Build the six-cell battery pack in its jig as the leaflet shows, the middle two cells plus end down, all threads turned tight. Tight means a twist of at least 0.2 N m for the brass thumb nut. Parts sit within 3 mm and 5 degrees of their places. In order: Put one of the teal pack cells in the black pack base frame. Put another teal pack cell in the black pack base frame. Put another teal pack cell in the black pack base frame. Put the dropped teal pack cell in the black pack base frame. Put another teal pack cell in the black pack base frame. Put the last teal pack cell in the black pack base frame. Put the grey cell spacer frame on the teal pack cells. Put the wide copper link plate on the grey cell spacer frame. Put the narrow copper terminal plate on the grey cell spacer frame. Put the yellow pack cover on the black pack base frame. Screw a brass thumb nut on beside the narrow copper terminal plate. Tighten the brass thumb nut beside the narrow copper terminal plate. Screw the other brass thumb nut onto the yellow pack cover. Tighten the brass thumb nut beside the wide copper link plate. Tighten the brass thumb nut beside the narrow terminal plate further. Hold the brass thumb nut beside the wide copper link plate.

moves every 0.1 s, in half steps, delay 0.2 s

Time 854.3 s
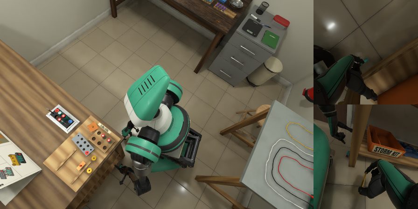C565 R490907333518595475419500441029t515516625i515577625m507545563r490543556l478542551e549801391 L472912261425552542460415534072t515512623i515395624m506456574r490460566l479461560e521788233

hold
hold
Rt502527494
hold
hold
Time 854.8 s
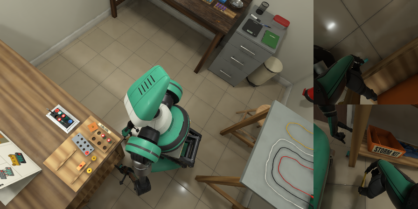C565 R490907333518595475419500441029t516516625i515577625m507545563r490543556l478542551e549801391 L472912261425552542460415534072t515512623i515395624m506456574r490460566l479461560e521788233

hold
hold
hold
hold
hold
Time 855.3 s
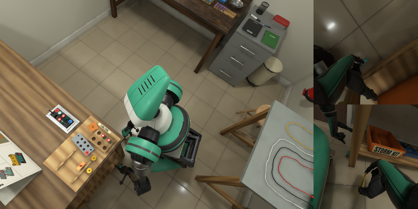C565 R490907333518595475419500441029t516516625i515577625m507545563r490543556l478542551e549801391 L472912261425552542460415534072t515512623i515395624m506456574r490460566l479461560e521788233

hold
hold
hold
hold
hold
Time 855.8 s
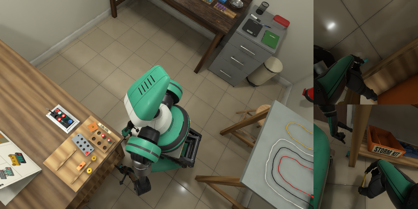C565 R490907333518595475419500441029t516516625i515577625m507545563r490543556l478542551e549801391 L472912261425552542460415534072t515512623i515395624m506456574r490460566l479461560e521788233

hold
hold
hold
hold
hold
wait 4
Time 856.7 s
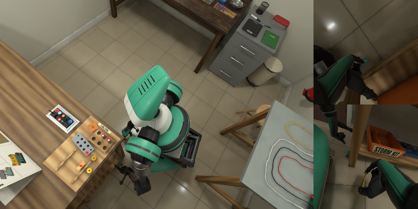C565 R490907333518595475419500441029t516516625i515577625m507545563r490543556l478542551e549801391 L472912261425552542460415534072t515512623i515395624m506456574r490460566l479461560e521788233

hold
Rt501527494
hold
hold
hold
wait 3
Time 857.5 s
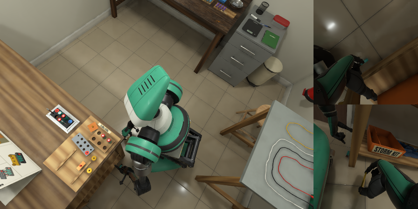C565 R490907333518595475419500441029t515516625i515577625m507545563r490543556l478542551e549801391 L472912261425552542460415534072t515512623i515395624m506456574r490460566l479461560e521788233

hold
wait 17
Li500501501
Lt510495502i501496499m500500503r500500501
Lt540469500i504486494m499494525r500502510l500501503
Lt559438485i508472483m497457550r497481544l498496524
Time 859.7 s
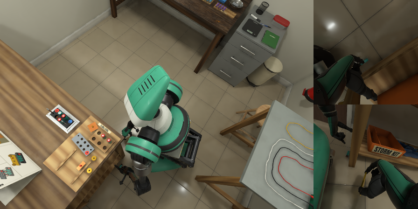C565 R490907333518595475419500441029t515516625i515577625m507545563r490543556l478542551e549801391 L472912261425552542460415534071t517512623i515394624m506456575r490460566l479461560e521788233

Lt548414464i510468476m499404533r493432551l490466543
Rt503527494 Lt506412452i505478482m501401505r493399522l484428531
Lt483440465i504488489m499436483l484421501
Li502495494m499479486l487448483
Lt489490494i502498497m499491492r500490492
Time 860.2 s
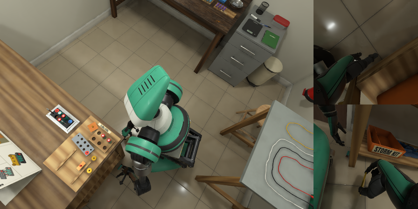C565 R490907333518595475419500441029t515516625i515577625m507545563r490543556l478542551e549801391 L472912261425552542460415534037t574415585i525363604m505362615r483381617l468413605e521788233

Lt494496499i500500499m499493493r499493493l499495495
L487502506t496498499i501495494l499498498
L470506513502502502500
L459508518504504503500
L459510518506504503500i500497496
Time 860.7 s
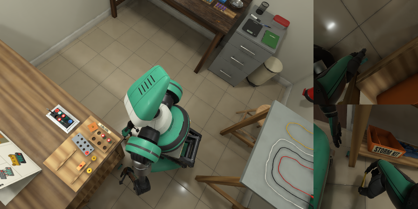C565 R490907333518595475419500441029t515516625i515577625m507545563r490543556l478542551e549801391 L470912262425551542461415534027t556396574i526361602m504347602r482356598l460377585e520788233

L451518527503504505500i500501500
L442528535501506506500
L448532534503506505500i500497496
L468532521504504503500
L487530508
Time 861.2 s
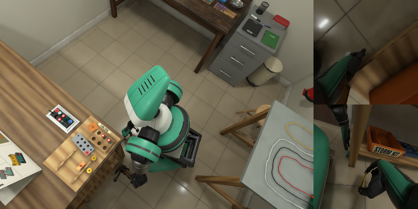C565 R490907333518595475419500441029t515516625i515577625m507545563r490543556l478542551e549801391 L455918270425546548467412533027t555396574i526362603m504346602r482355598l460377585e514797247

L499528504
L504524503498498500500
L507518505
L508510503
L507504497
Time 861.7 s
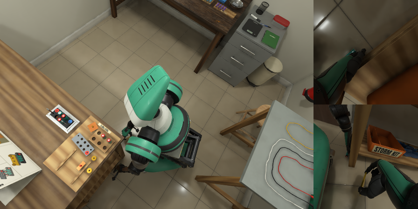C565 R490907333518595475419500441029t515516625i515577625m507545563r490543556l478542551e549801391 L454924271425545548467411533028t555396574i526359601m504346602r482355598l460377585e510801262

L506502489502492498500
L505500479504484499500
L506498477506478499500
L508498475506478499500
L508500475506478499500
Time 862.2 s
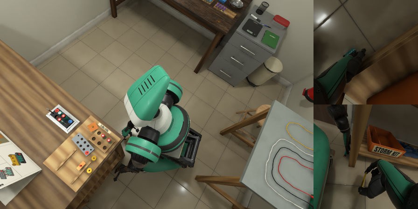C565 R490907333518595475419500441029t515516625i515577625m507545563r490543556l478542551e549801391 L456925268421545542463411527028t555396574i526359601m504346602r482355598l460377585e509801265

L508500477506478499500
L504498486504484499500
hold
hold
L500500500
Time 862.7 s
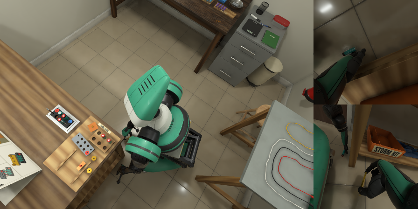C565 R490907333518595475419500441029t515516625i515577625m507545563r490543556l478542551e549801391 L457925263416544532459410517028t555396574i526359601m504346602r482355598l460377585e511801264

hold
hold
hold
hold
hold
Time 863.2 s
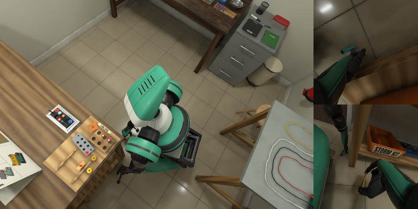C565 R490907333518595475419500441029t515516625i515577625m507545563r490543556l478542551e549801391 L457925263416544532459410517028t555396574i526359601m504346602r482355598l460377585e511801264

hold
L507494497498510500500
L515492496496518499500
L516496501492522497500
L512502504491520492500
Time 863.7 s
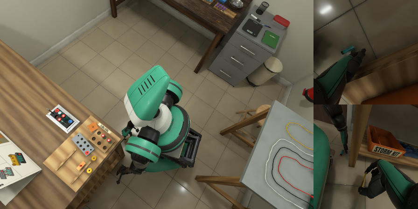C565 R490907333518595475419500441029t515516625i515577625m507545563r490543556l478542551e549801391 L459924263418545536460411521028t555396574i526359601m504346602r482355598l460377585e514801261

L508502499
L507500497
L505500493502494498500
L505500485502486498500
L505500479502482498500
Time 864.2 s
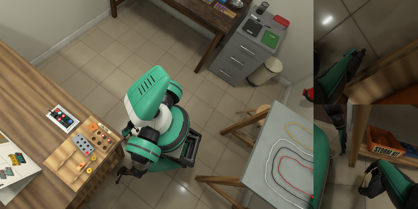C565 R490907333518595475419500441029t515516625i515577625m507545563r490543556l478542551e549801391 L461925263423549541459413527028t555396574i526359601m504346602r482355598l460377585e515800257

L505498481504482499500
L505498481504482501500
L505500481504480501500
L509500483504480499500
L507498483502482498500
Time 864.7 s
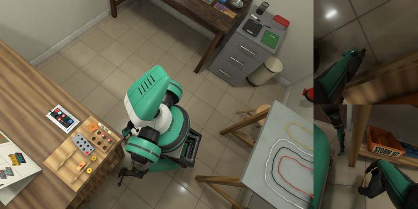C565 R490907333518595475419500441029t515516625i515577625m507545563r490543556l478542551e549801391 L463925257417549529454413517028t555396574i526359601m504346602r482355598l460377585e516800258

L504500488
L501500494500496500500
hold
hold
L502496511496522499500
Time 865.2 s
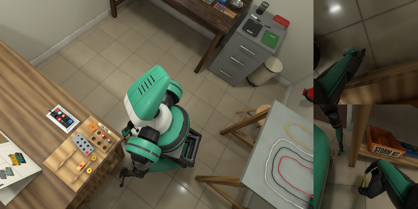C565 R490907333518595475419500441029t515516625i515577625m507545563r490543556l478542551e549801391 L463925255416549522453413512028t555396574i526359601m504346602r482355598l460377585e517800257

L507494519492538497500
L510496504495520495500
L511498483501490496500
L513500472504472499500
L515500472506468499500
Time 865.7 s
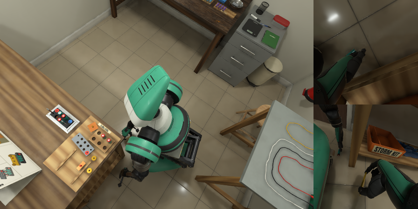C565 R490907333518595475419500441029t515516625i515577625m507545563r490543556l478542551e549801391 L465924256420552532453414521028t555396574i526359601m504346602r482355598l460377585e517799253

L516500474506470499500
L514500476504474499500
L510500485502484500500
hold
L500500500500498500500
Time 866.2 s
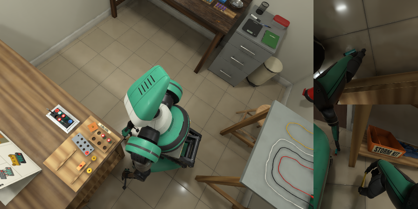C565 R490907333518595475419500441029t515516625i515577625m507545563r490543556l478542551e549801391 L469925248415551513449414505028t555396574i526359601m504346602r482355598l460377585e521799253

hold
hold
L500498500
hold
hold
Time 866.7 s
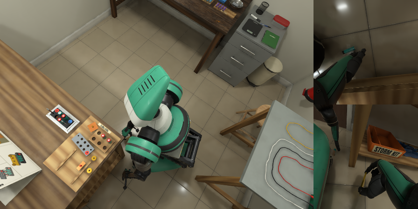C565 R490907333518595475419500441029t515516625i515577625m507545563r490543556l478542551e549801391 L469925248415551512449414504028t555396574i526359601m504346602r482355598l460377585e521799253

hold
hold
L499488504502504500500
L503476509504506499500
L518474513501504496500
L536480516499502492500
